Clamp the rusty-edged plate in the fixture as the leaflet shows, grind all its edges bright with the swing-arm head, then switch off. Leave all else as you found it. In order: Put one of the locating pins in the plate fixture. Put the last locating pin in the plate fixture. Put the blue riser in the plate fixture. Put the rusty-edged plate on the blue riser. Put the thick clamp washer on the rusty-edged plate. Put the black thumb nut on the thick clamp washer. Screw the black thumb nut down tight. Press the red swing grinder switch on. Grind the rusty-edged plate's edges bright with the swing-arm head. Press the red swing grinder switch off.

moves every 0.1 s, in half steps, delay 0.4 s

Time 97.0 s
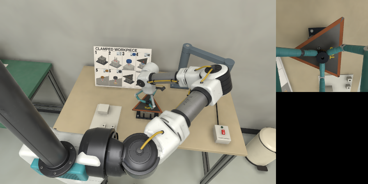C548 R513729425500600500429500430029t500480667i519510667m482511667e567613364

R496498500498646499500
R496496500501646498500e505506496
R496496500501646498500
R497496501501644498500e505504496
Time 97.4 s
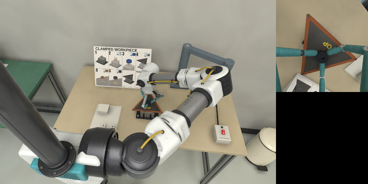C548 R513729424499600500400499503028t500480667i519510667m482511667e568614363

R497498501500644500500
R497498501500644500500t500507496i491498496m508495496e504508497
R498498499500644500500
R498496499500646500500e505508496
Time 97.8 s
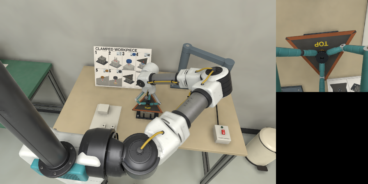C548 R513729424500600500434500575028t500480667i519509667m482510667e568615363

R498496499500646500500
R498496499500646500500e505506496
R498498499500644500500
R500498500500644500500e505508496
